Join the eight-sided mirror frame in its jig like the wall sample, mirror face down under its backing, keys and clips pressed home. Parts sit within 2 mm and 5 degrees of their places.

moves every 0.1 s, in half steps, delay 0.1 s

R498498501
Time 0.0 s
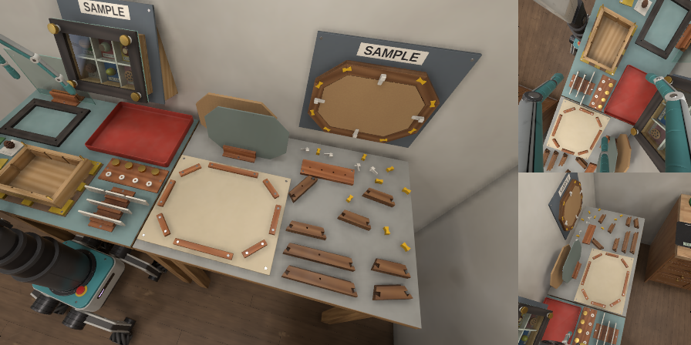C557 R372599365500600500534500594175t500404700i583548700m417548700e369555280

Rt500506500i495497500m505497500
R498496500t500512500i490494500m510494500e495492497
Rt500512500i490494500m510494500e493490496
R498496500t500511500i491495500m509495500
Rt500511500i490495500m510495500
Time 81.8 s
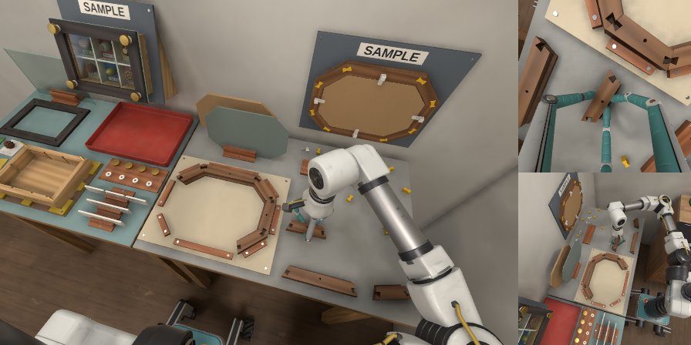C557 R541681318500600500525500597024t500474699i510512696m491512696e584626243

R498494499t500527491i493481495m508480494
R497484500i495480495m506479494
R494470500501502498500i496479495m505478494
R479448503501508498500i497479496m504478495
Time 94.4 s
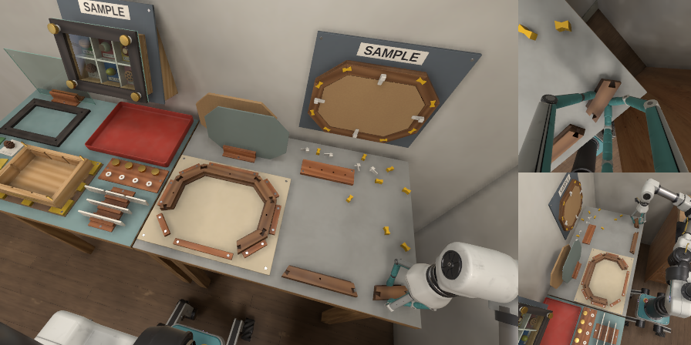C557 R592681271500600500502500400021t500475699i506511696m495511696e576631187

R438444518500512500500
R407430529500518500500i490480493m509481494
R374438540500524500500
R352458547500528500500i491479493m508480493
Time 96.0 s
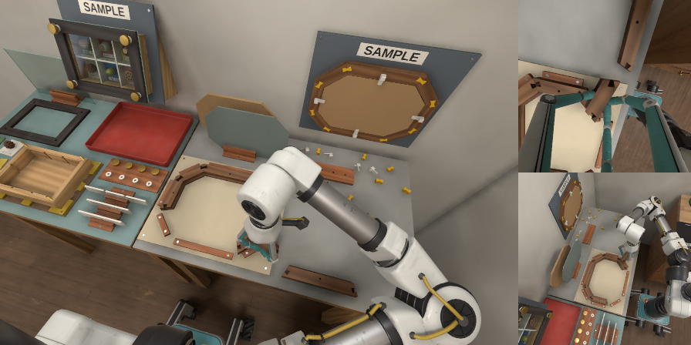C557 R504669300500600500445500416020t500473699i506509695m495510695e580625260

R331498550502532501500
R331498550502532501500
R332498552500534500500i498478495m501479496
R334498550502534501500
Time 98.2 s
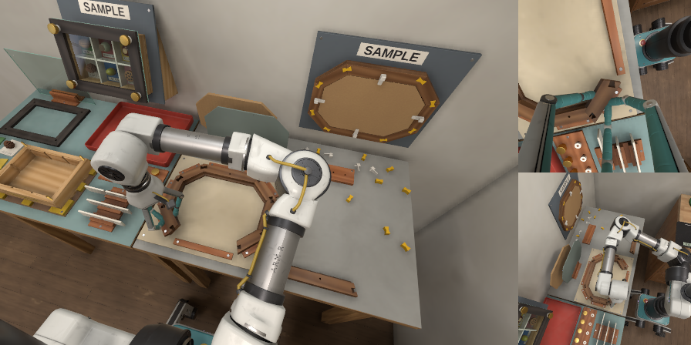C557 R438674321500600500414500448020t500473699i505510695m495510695e526611315

R496520499
R494514500
R493510499i487483492m512483493
R493506499
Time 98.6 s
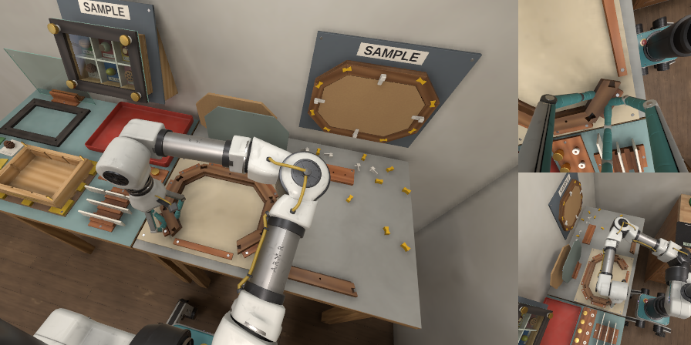C557 R438678321500600500414500448020t500473699i505510695m495510695e526612316

hold
R494502500
hold
hold
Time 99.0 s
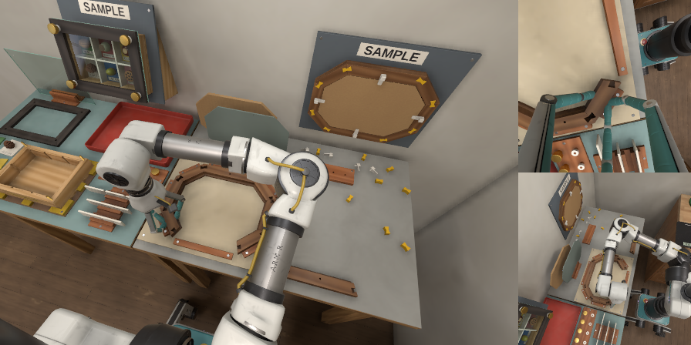C557 R437679322500600500414500448020t500473699i505510695m495510695e525613316

hold
Rt500521495i490488495m509489495
Rt500507498i497495498m503496498
Rt500499500i501500500m499500500
Rt500499500i501501500m499500500
Rt500499500i502501500m498501500
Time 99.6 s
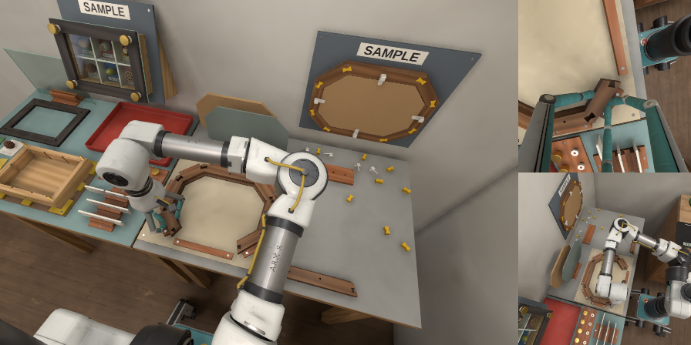C557 R437679322500600500414500448023t500471699i506511696m494511695e525613316

Rt500499500i502501500m498501500
Rt500495500i508503501m492503501
Rt500488500i520506503m480507503
Rt500491500i520506503m480506503
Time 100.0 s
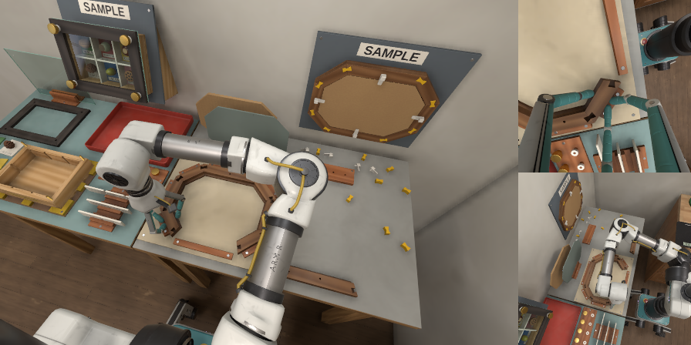C557 R437679322500600500414500448031t500467699i510513696m490513696e525613316

Rt500496500i521505503m481505503
R500498497500498500500t500502500i516504502m485503502
R507488495500492500500t500504500i514503502m487503502
R518472491500480500500t500504500i510503502m490502502
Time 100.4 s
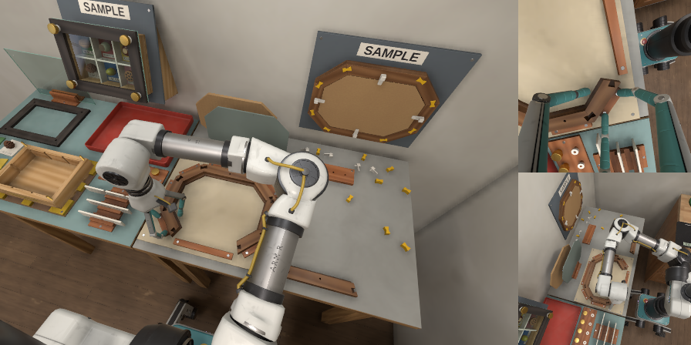C557 R437678322500600500415500448061t500462699i532518699m469518699e525613316

R537444484500460500500i503501501m497501501
R556418477500440500500i495499500m505499500
R578418470501418498500i492498499m507498499
R594432464501402498500e588478443
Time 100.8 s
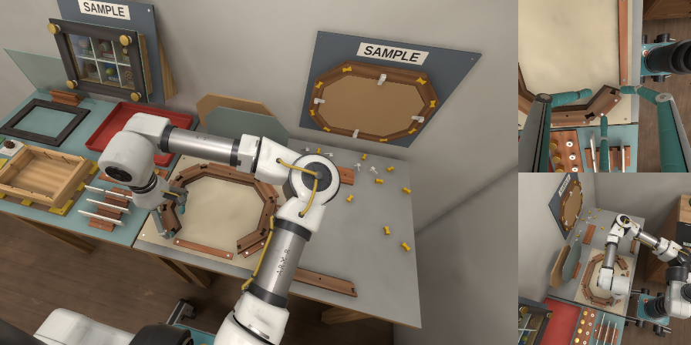C557 R443670319499600500429500430064t500465699i536519700m465519700e530611313

R603458462501392498500e596492437
R606478459498388499500e604498428
R606492459498388499500e602510424
R608496460498386499500e600520420
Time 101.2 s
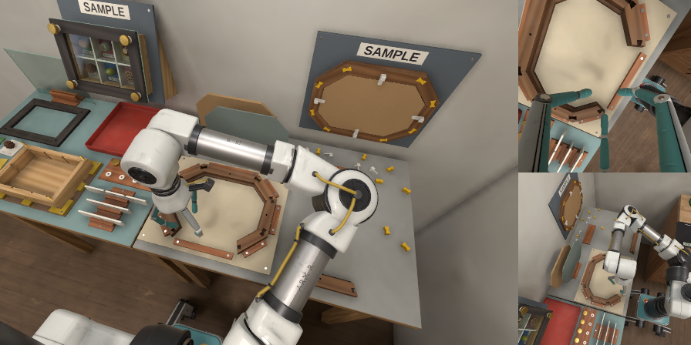C557 R460663313499600501479500402059t500465699i531518699m469518699e544609304

R608498460500386497500e599512408
R608498460500386497500e596524406
R606498462500386497500e592516395
R605498460498386499500e588526391
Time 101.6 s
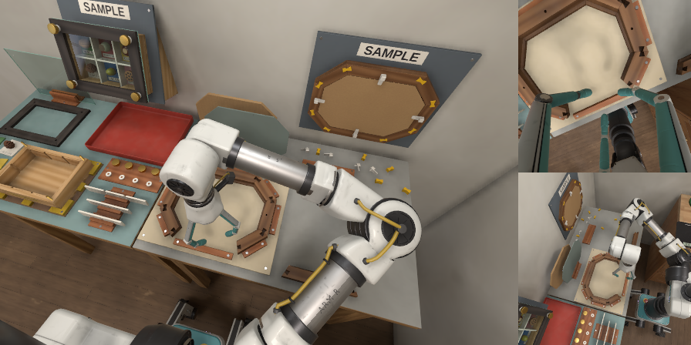C557 R478663307500600500540501408059t500465699i531518699m469518699e560611290

R606498459498386499500e582536389
R606498459498386499500e573546389
R606498459500386500500e570546378
R608498460501386498500e561538370
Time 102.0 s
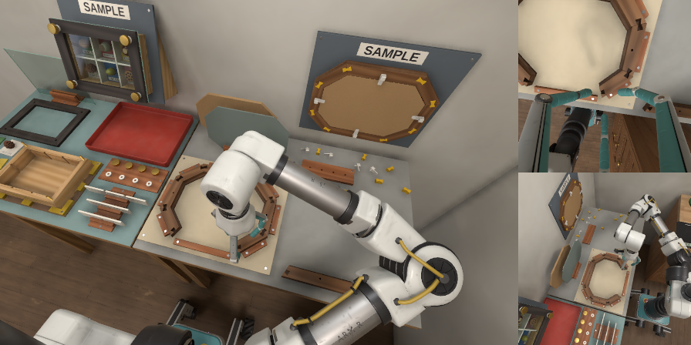C557 R495663301500600500586500449059t500465699i531518699m469518699e573615273

R608498460501386498500e553534364
R606498459500386497500e545538367
R605498460498386499500e536540368
R605498460498386499500e528540369
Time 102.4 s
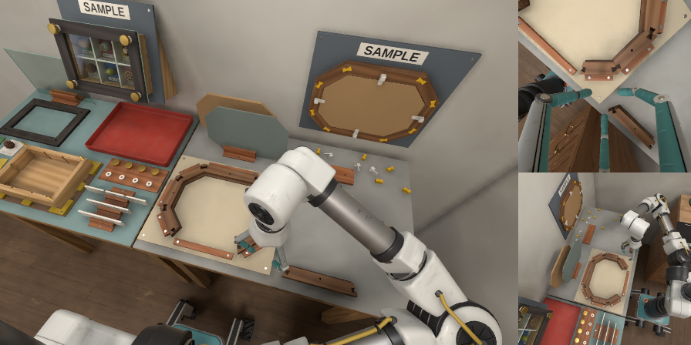C557 R512663295500600501600500508059t500465699i531518699m469518699e582621253

R608498460498386499500e519534367
R608498460500386497500
R605502460500386497500
R601510462501390498500
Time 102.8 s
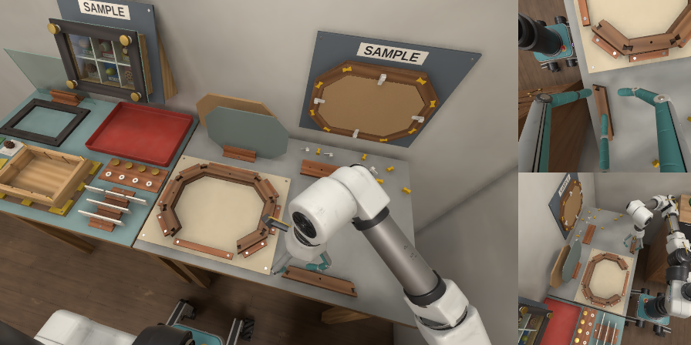C557 R530663289499600500576500565059t500465699i531518699m469518699e585627233

R587530466501404498500
R572546472500422497500
R548550481500446497500
R528542489498466499500
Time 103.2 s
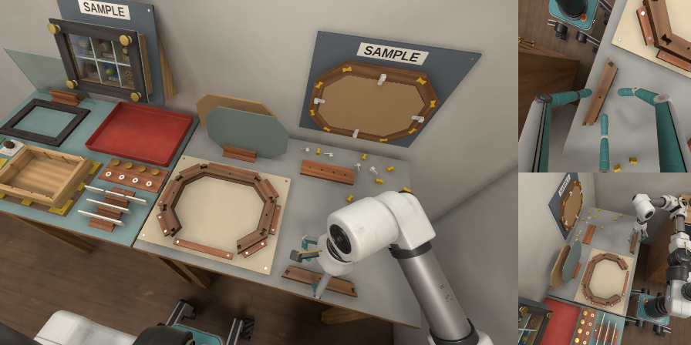C557 R544669284500600500535500594059t500465699i531518699m469518699e584630214

R511526493
hold
hold
hold
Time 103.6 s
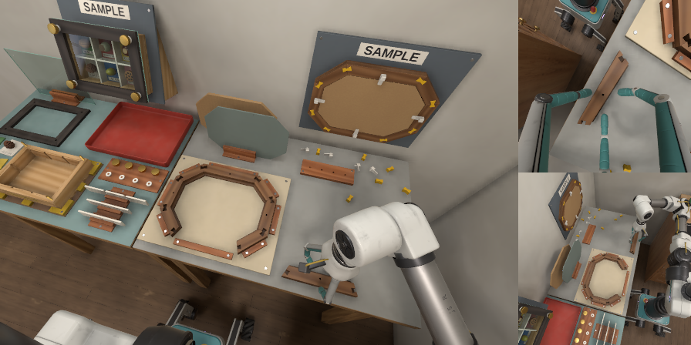C557 R546673283500600500525500597059t500465699i531518699m469518699e583631208

hold
R496508499
R494518500
R494530500500502500500
R494534500
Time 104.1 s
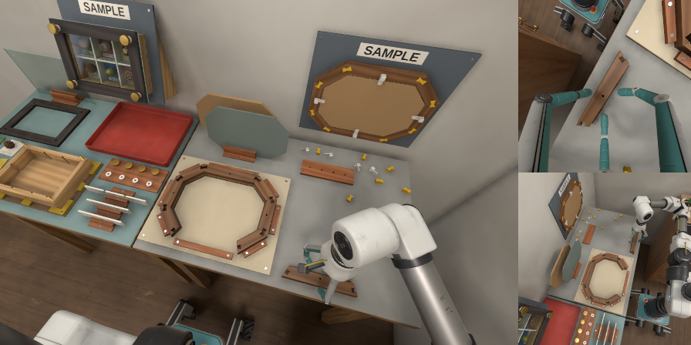C557 R546675283500600500525500597059t500465699i531518699m469518699e583631208

R497530500
R497522500
R497514500
hold
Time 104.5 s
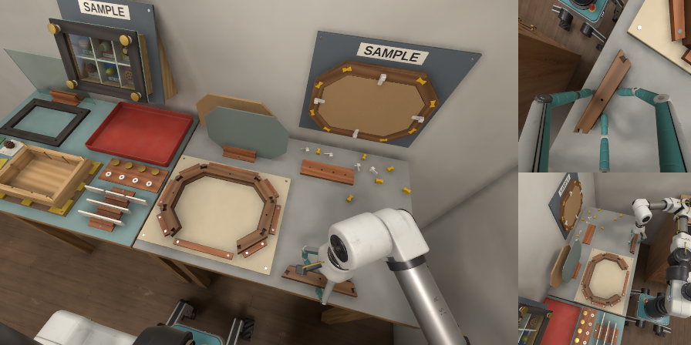C557 R546680283500600500526500597059t500465699i531518699m469518699e583632206

hold
R497498497
hold
hold
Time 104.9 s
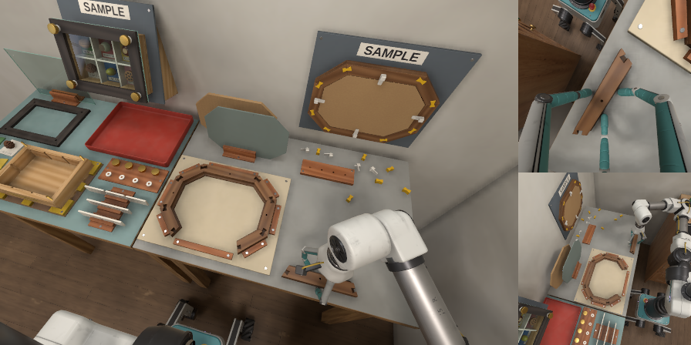C557 R546681283500600500526500597059t500465699i531518699m469518699e583632206

Rt500505500i496497500m505498500
Rt500511500i491494500m509495500
Rt500511500i490494500m510494500
Rt500511500i490494500m510494500
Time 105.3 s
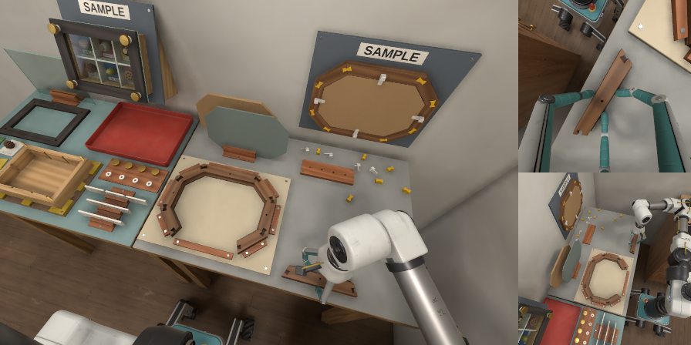C557 R546681283500600500526500597045t500472699i525514699m475515699e583632206

Rt500501500i499500500m505497500
Rt500509497i491493497m509493497
Rt500518493i481486492m518486492
Rt500526491i473481488m525482488
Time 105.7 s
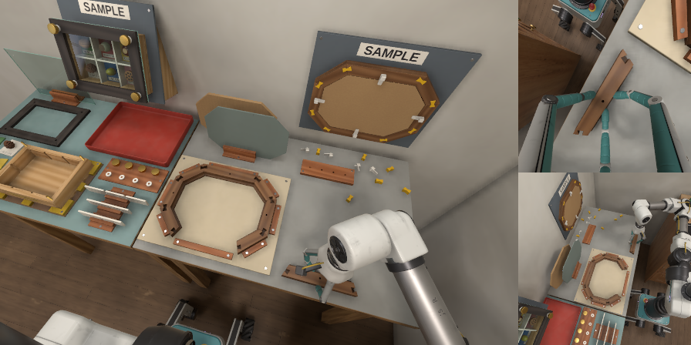C557 R546681283500600500526500597035t500474699i519513699m482513699e583632206

Ri480482491m520482491
Rt500528491i489481494m512482494
R490488502t500527492i496480496m505480496
R478474507i497479496m504479496
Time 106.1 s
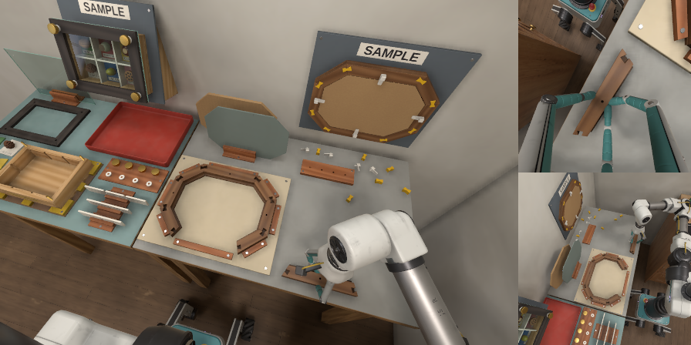C557 R546681283500600500526500597022t500475699i506511695m494511695e583632206

R450454515
R417434526t500528491i498479495m502479495
R384432538i499479495m501479495
R358448547i500478496m500478496e504482680
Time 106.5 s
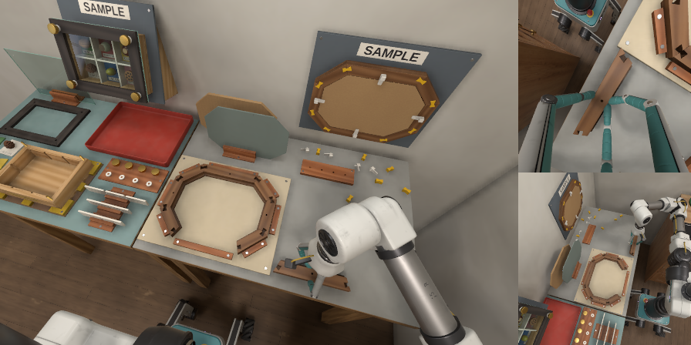C557 R538674286500600500526500597021t500473699i507510696m494510696e584631214

R340470552i501478496m498478496e491478695
R331484553e471472704
R327492555e451464703
R327496555e433448690
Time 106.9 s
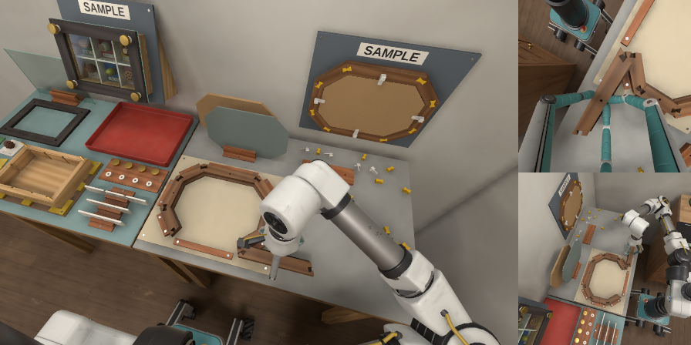C557 R514669295500600500526500597021t500472699i508509696m493509696e584628246

R326498554e415444680
R327498552e398446668
R338498551
R356500545
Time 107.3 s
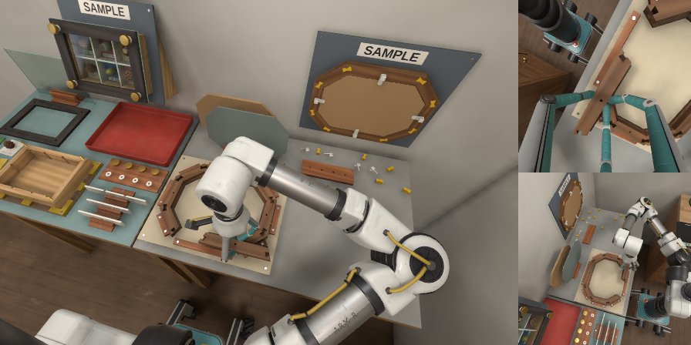C557 R487669304501600499526500597021t500472699i508509696m493509696e571618278

R386506535t500531490i502479496m497479496
R421516522
R453518512
hold
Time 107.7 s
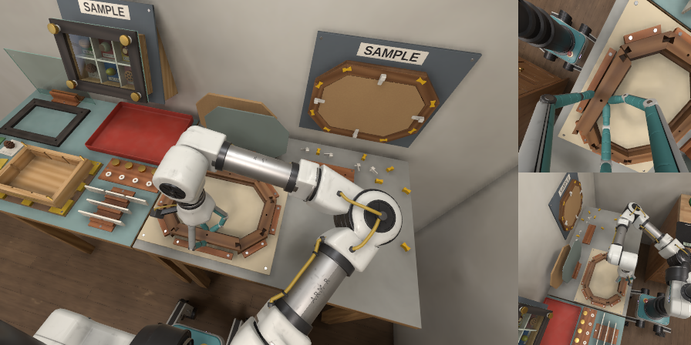C557 R469671310500600499526501597021t500472699i508509696m493509696e555615296

hold
hold
hold
R495502493
R495506490
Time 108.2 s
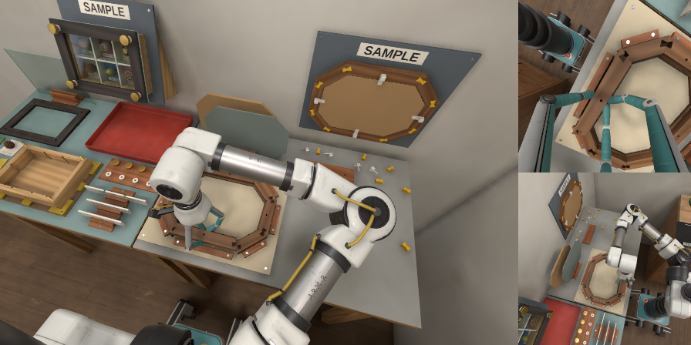C557 R468672310500600500526500597021t500472699i508509696m493509696e554616298

R495510490
R495514493
R497516497
R498514499
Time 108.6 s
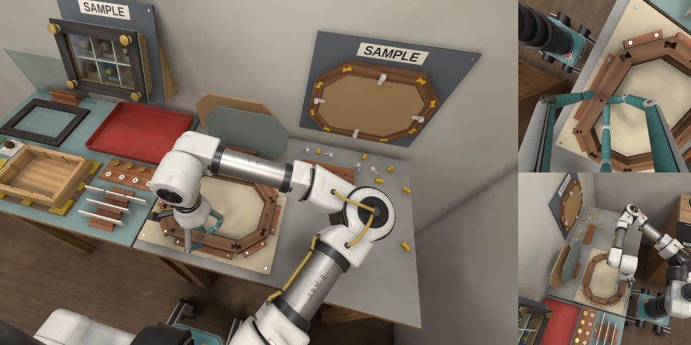C557 R467674309500600500526500597021t500472699i508509696m493509696e554616299

R500510503
R500506506t500532489i502480497m498480497
R499504507
R497502503
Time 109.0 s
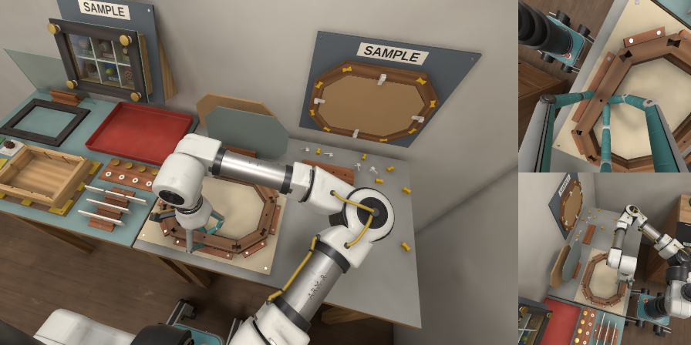C557 R468676310500600500526500597022t500472699i508509696m493509696e554618299

R497502500
R497504497
R497510497
R497514497
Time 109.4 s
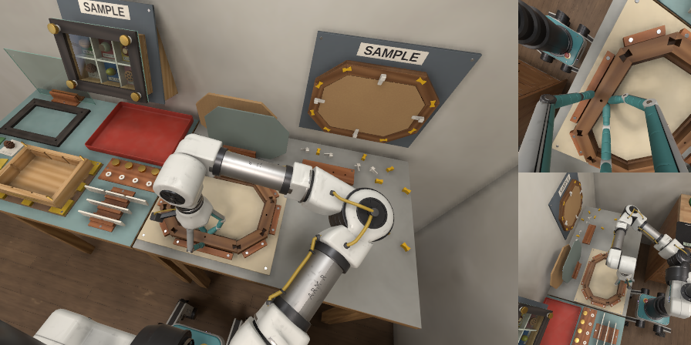C557 R468677310500600500526500597022t500472699i508509696m492509697e554618299

R497514497
R497510497
hold
hold
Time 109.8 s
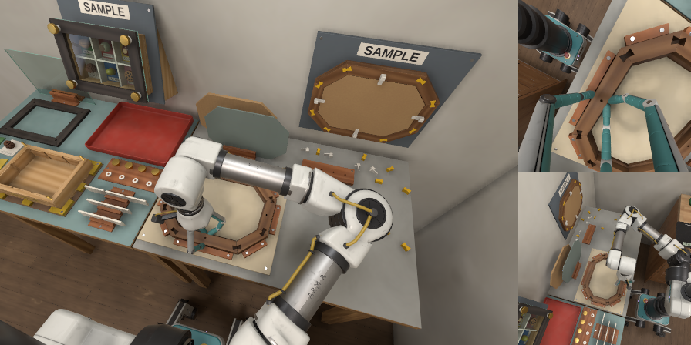C557 R467679310500600500526500597022t500473699i508509696m492509697e554620299

hold
R498498499
hold
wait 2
R498498499500500500500
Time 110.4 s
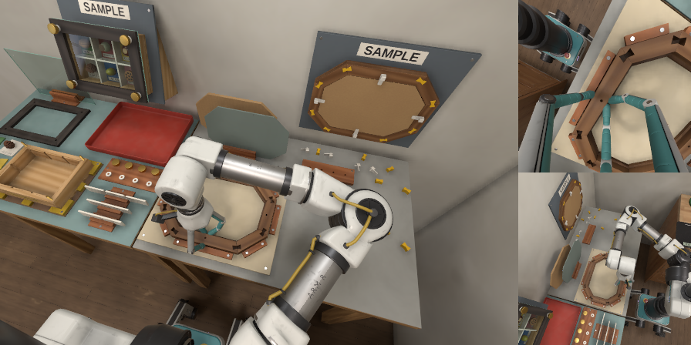C557 R468679310500600499526501597022t500472699i508509696m492509697e554620299

hold
hold
hold
Rt500522494i500487498m500487498
Rt500507499i500496500m500496500
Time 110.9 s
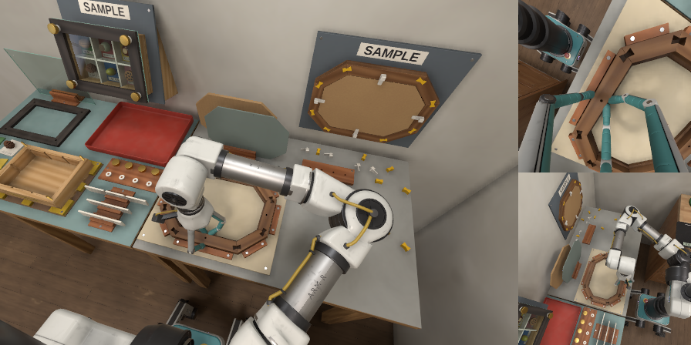C557 R468679310500600499526501597022t500472699i508509696m492509697e554620299

Rt500499500i501500500m499500500
Rt500498500i502500500m498500500
Rt500498500i503500500m497500500
Rt500498500i503501500m497501500
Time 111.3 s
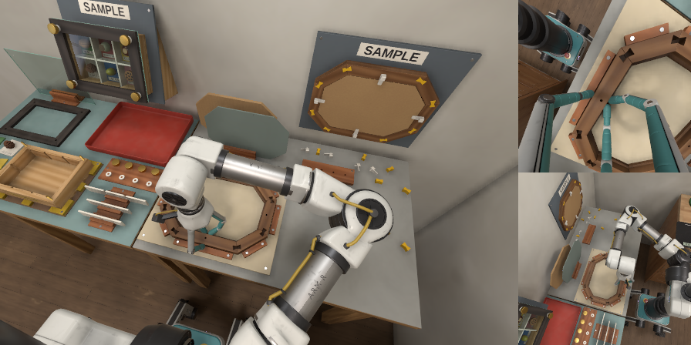C557 R468679310499600499526501597026t500470699i509510697m492511697e554620299

Rt500494500i510504501m490504501
Rt500488500i520508502m480508502
Rt500487500i517506502m482506502
Rt500493500i511504501
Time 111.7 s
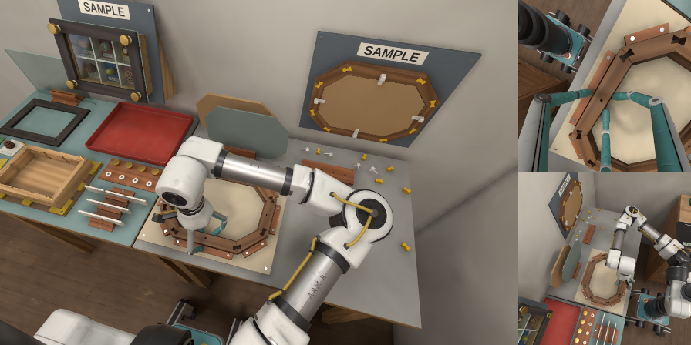C557 R468679310500600499526501597051t500461699i523516698m477516698e554620299

R497496497t500500501i504501501
R496488499501500498500t500504501
R496478499t500505500m499500500
R496464499t500505500
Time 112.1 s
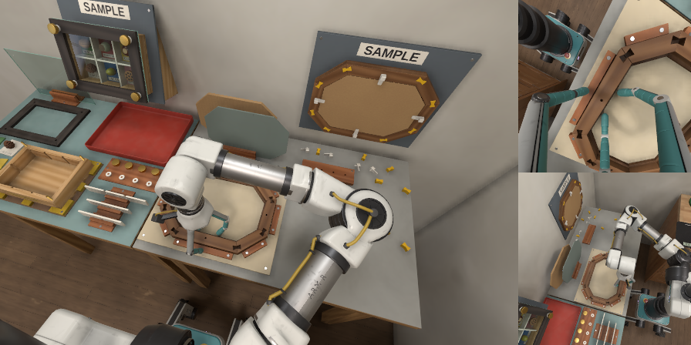C557 R468678310500600500526501597061t500459700i530518700m470518699e554620299

R497458497t500505500
R497466497
R497478497
hold
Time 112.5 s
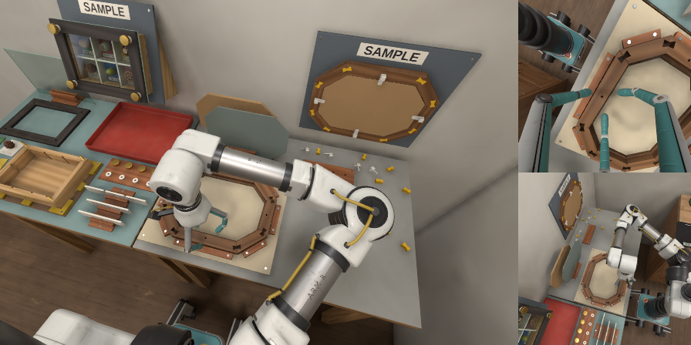C557 R467672310500600500526500597058t500465700i530518700m470518699e553617299

hold
hold
R497496500t500501500i500499500
R500484506501508498500t500506500i495496500m504497501
R504468517503520500500t500512500i490494500m509494501
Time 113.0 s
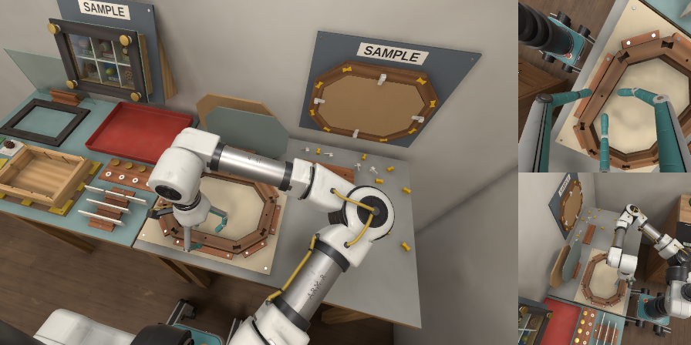C557 R467672310500600500526500597058t500465700i530518700m470518699e553616299

R510436535503542500500t500501500i499499500m501499500
R517408551503562500500t500508498i491495498m509495498e506432471
R523382569504584501500t500503500i498499500m503499500e504404459
R526370583507600501500t500507498i492495498m508495498e495396459
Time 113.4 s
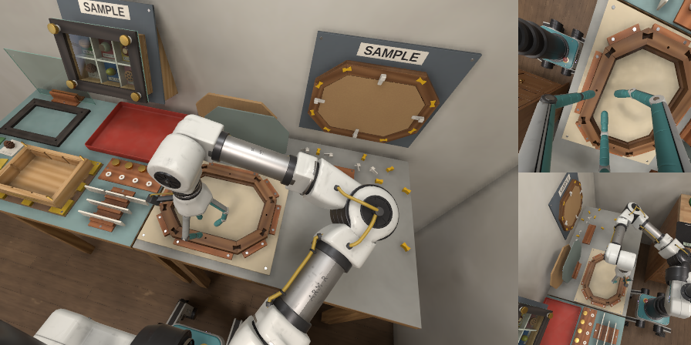C557 R469664315500600501543499590044t500472699i525514699m475514699e553611297

R528364590507608501500t500514497i483490495m517490495e486390454
R530364594507612501500t500502499i497498499m504498499e477396459
R530372597509612502500t500496502i505503502m495503502e472408465
R532388595509614505500
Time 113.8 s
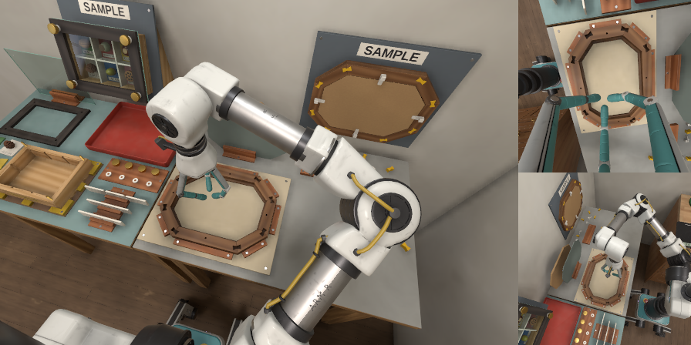C557 R474644329501600503585498553012t500485697i510505696m490505696e551593291

R533418597509614505500
R533448597509614505500
R530474597509614505500
R530488597510614506500e475486510
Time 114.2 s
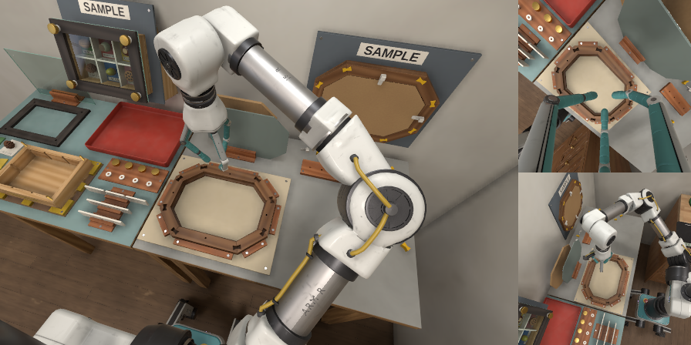C557 R480629345501600506600499493034t500477699i520511699m480512699e546584289

R530494597510612506500e474488512
R532496595511612509500e473492516
R532498595511612509500e468492520
R532500595509614511500
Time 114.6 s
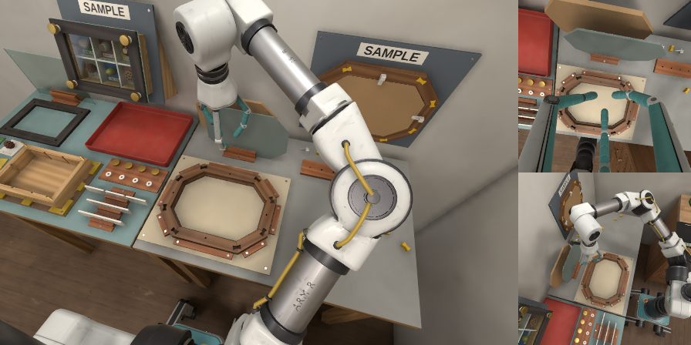C557 R485627360502600509577504436034t500477699i520511699m480512699e541581291

R530498597511614512500
R530496594511612512500
R530498588511604512500
R525498579509592511500
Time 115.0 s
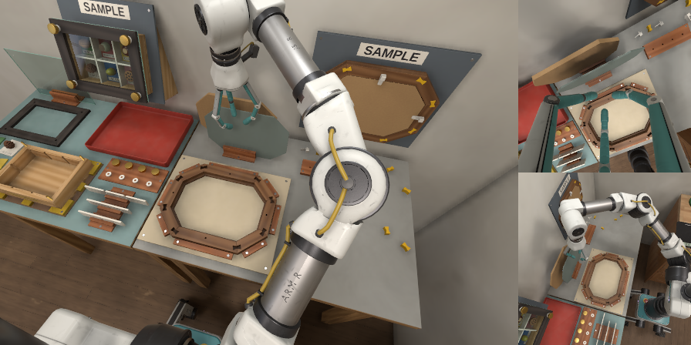C557 R490628376503599512524511404034t500477699i520511699m480512699e535581295

R517498560508572506500
R510496540506550505500
R506496521
R503498508503514503500
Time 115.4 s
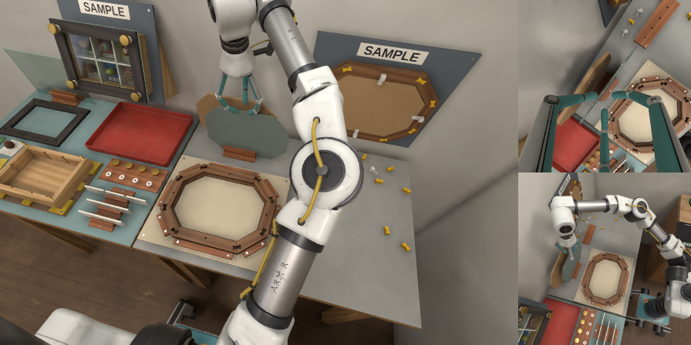C557 R494628387504599515481515403034t500477699i520511699m480512699e529582299

hold
R497498500
hold
hold
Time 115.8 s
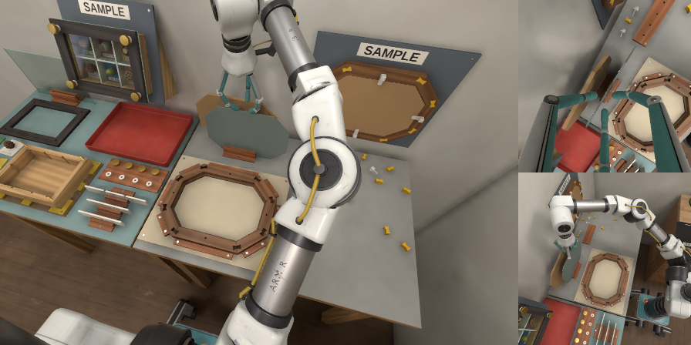C557 R495628389504599516475516405034t500477699i520511699m480512699e529582300

R497510500
R499522502500498497500
R499536502
R497542500
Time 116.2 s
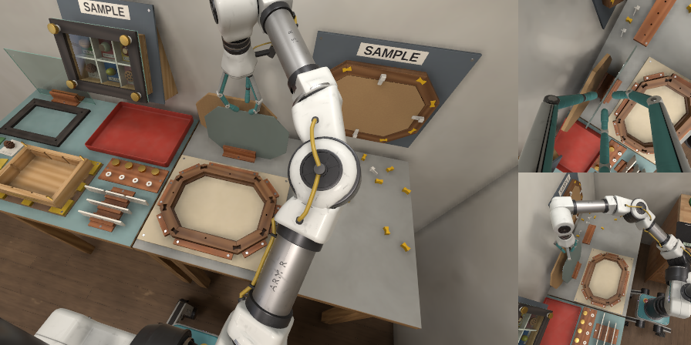C557 R495630389504599516475516405034t500477699i520511699m480512699e529582300

R498538499500500500500
R497528497
R497516497
hold
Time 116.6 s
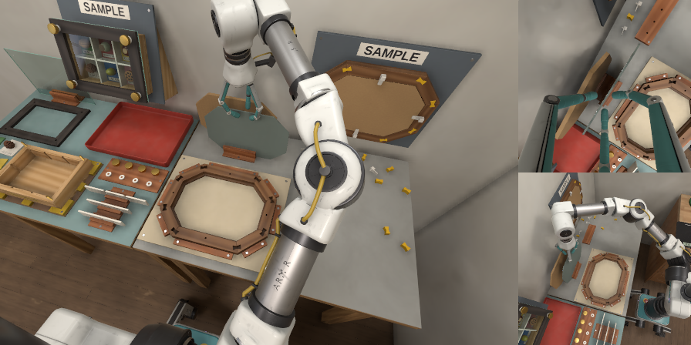C557 R495636390504599516475516404034t500477699i520511699m480512699e531585300

hold
hold
hold
Rt500505500i496498500m504498500
hold
